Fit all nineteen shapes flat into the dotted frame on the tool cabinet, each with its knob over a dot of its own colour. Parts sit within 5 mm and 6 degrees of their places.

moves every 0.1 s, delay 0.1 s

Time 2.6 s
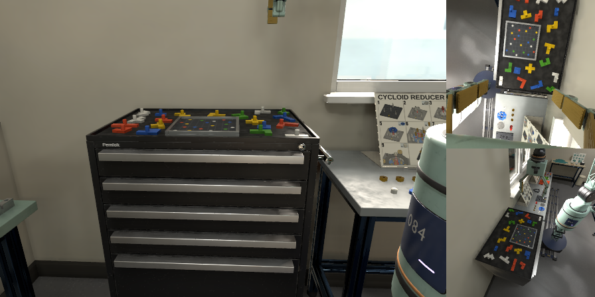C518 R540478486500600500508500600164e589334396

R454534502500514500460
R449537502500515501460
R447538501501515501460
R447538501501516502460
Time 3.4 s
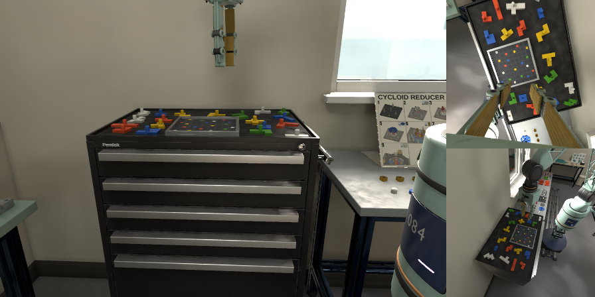C518 R501507488503600499548499588049e559350416

R448539502501516503500
R447539502501516503500
R447539502501516503500
R448538502501516503500
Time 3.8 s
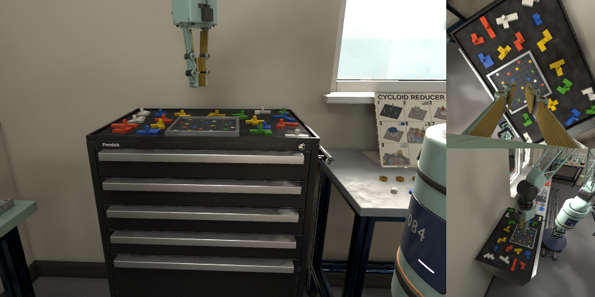C518 R479523488502600499567499574030e541363424

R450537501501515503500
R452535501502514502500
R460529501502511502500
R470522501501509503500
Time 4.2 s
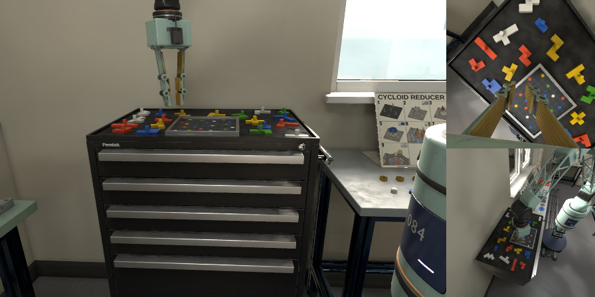C518 R458538489502600499582499558030e524378430

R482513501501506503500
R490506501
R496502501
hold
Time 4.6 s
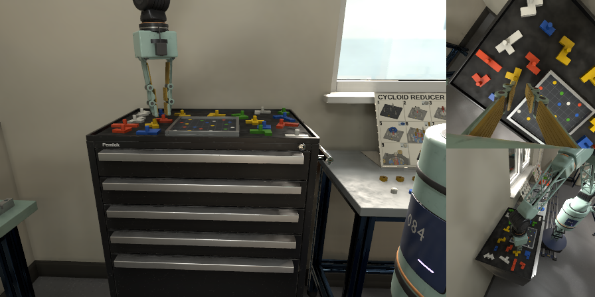C518 R449545489502600499587499550030e517384431

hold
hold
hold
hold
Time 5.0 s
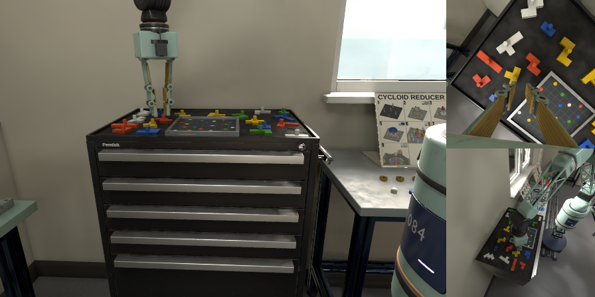C518 R449545489500600500587500550030e518384431

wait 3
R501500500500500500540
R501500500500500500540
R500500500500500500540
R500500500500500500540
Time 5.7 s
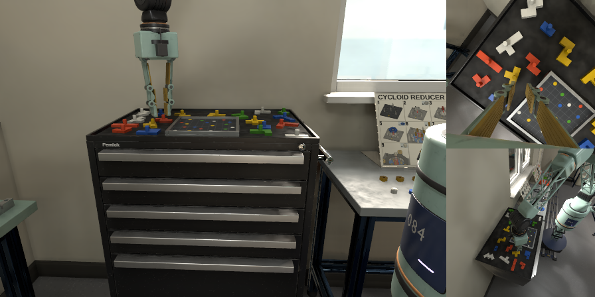C518 R449545489500600500587500550037e518384431

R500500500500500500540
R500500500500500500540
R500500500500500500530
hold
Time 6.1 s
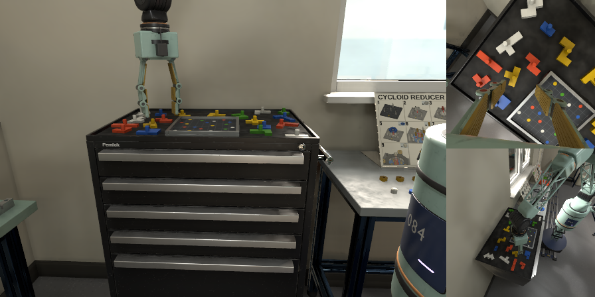C518 R449545489500600500587500550094e518384431

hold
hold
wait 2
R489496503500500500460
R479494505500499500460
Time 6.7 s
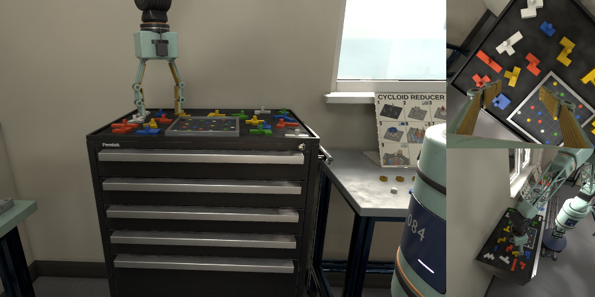C518 R449545489500600500587500550110e518384431

R478499505500499500460
R486507504500499500460
R493506502500500501460
R497503501500500501460
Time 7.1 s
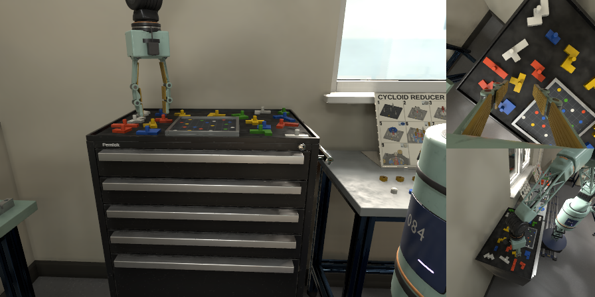C518 R442545491501600500586500551070e514388432

hold
hold
hold
hold
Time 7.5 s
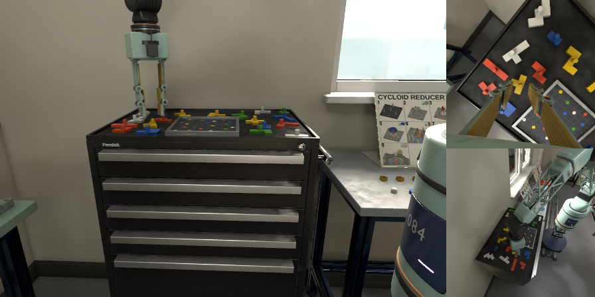C518 R441545491500600500586500551040e514389432

hold
R500506499
R500512499
R500516500
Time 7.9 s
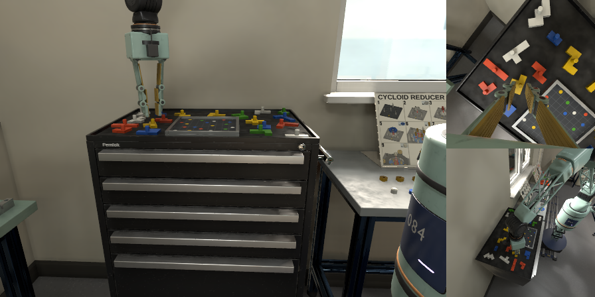C518 R441546491500600500586500551030e514389432

R500513500
R500507500
hold
hold
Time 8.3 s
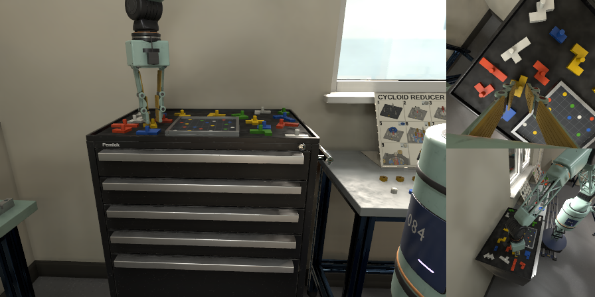C518 R441551491500600499586500551030e512392434

R500500500500500500470
hold
hold
hold
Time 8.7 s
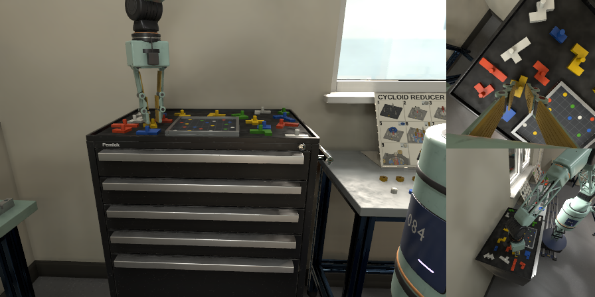C518 R441551491500600500586500551023e512392434

hold
hold
hold
hold
R500489500
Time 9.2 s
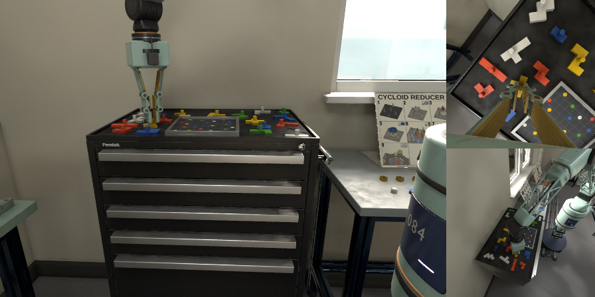C518 R441551491500600500586500551011e512392434

R500478501500499500500
R504472502500496500500
R509477504500491500500
R516485508500482499500
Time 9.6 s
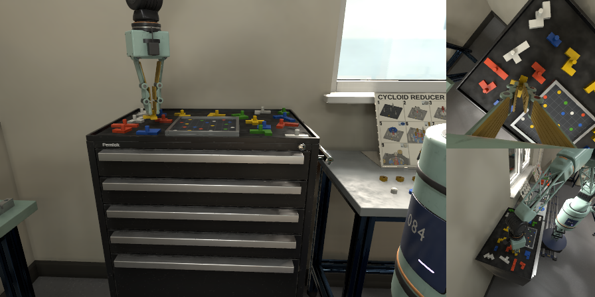C518 R442543492500600500584500555011e514388432

R522491512500475499500
R528497515499469499500
R531500516499466500500
R532500517500465500500
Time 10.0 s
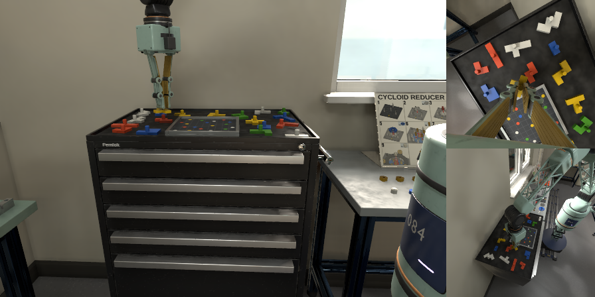C518 R452540497500600500557500582011e520383433

R532500517500465499500
R530501516501466499500
R528501515500468499500
R524503512501474499500
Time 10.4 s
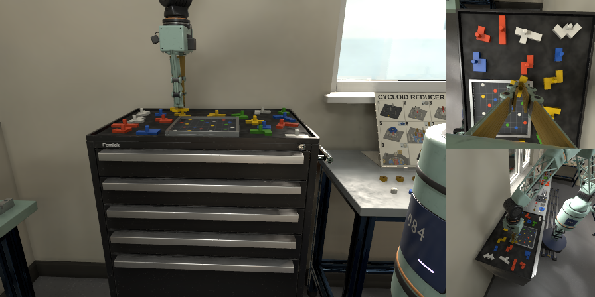C518 R465540503499600500510500599011e528381438

R518504510501480499500
R511504506501488498500
R506502503500493499500
R502501501
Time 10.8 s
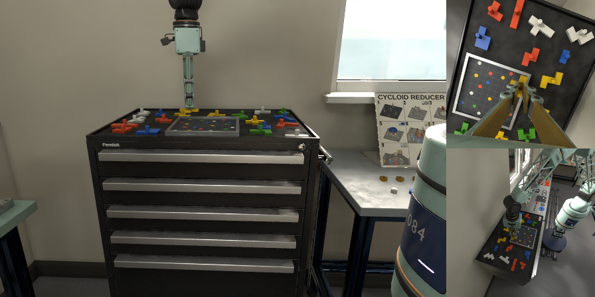C518 R472541507500600500485500599011e532380440

hold
hold
hold
R500506500
R500513500
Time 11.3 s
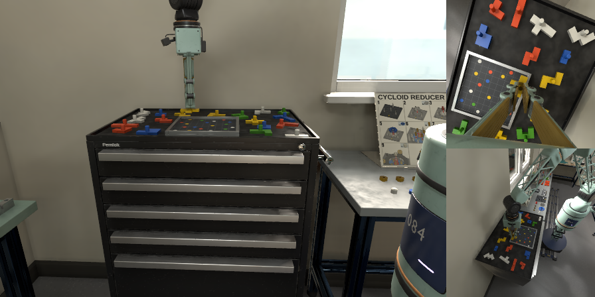C518 R472542507500600500483500599011e532380441

R500516500
R500514500
R500509500
R500507500
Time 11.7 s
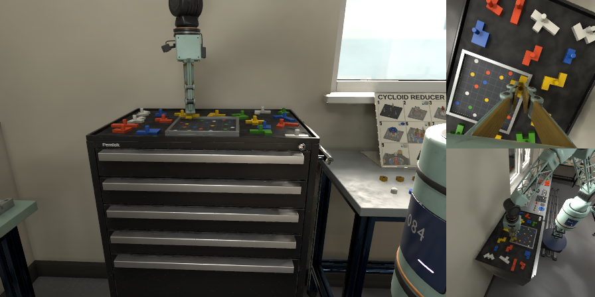C518 R472547507500600500483500599011e530383443

R499504500
R499502501
hold
hold
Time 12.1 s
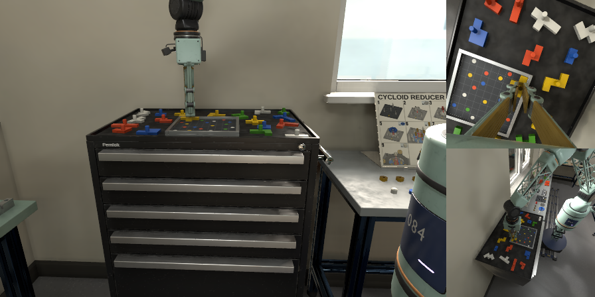C518 R472549507500600500483500599011e529384443

hold
R500501500500500500510
R500501500500500500509
hold
hold
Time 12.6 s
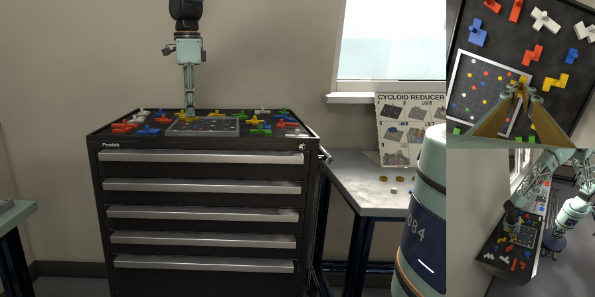C518 R472549507500600500483500599012e529384443

hold
hold
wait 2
R500490500
R499482499500499500509
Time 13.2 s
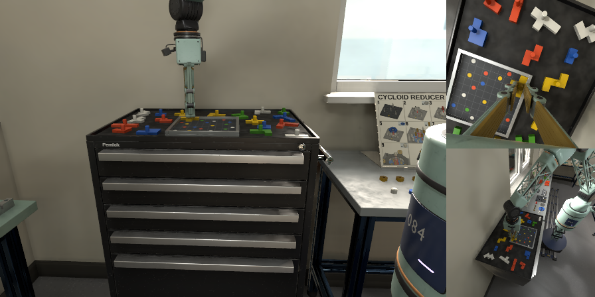C518 R472549507500600500483500599021e529384443

R494481495500497500500
R486489489500493500500
R474495480500488500500
R465495472500483500500
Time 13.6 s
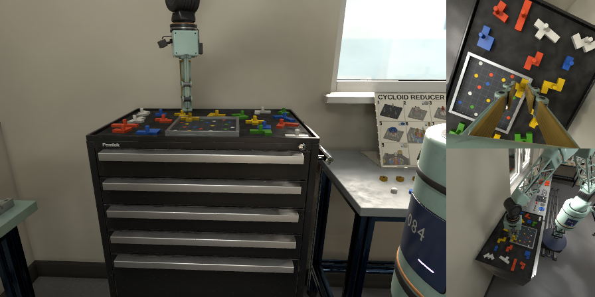C518 R468543504500600500476500597030e530381440

R456497466500478499500
R451500463500476500500
R449501461500475500500
R450500460499475501500
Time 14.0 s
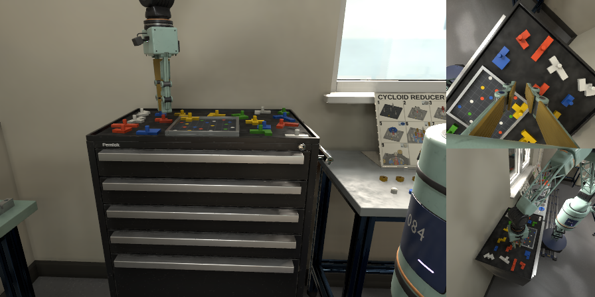C518 R449542490501600500447500585030e520382432

R451501462499476501500
R454504465499478501500
R462506471500482501500
R472507478499486502500
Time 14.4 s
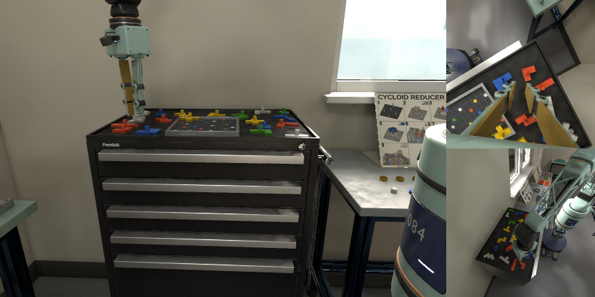C518 R429543475501600500422501563030e508387423

R483507486499491502500
R491505494499495502500
R497502497
hold
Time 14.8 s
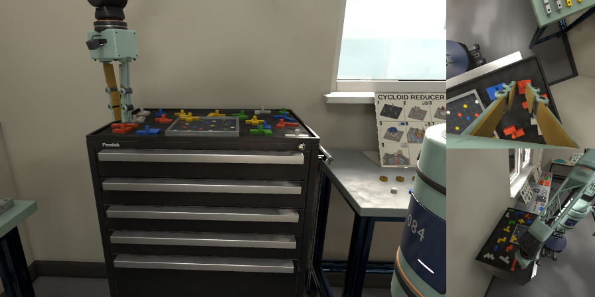C518 R423545469501600500415501553030e503390419

hold
hold
R499506500
R499513500
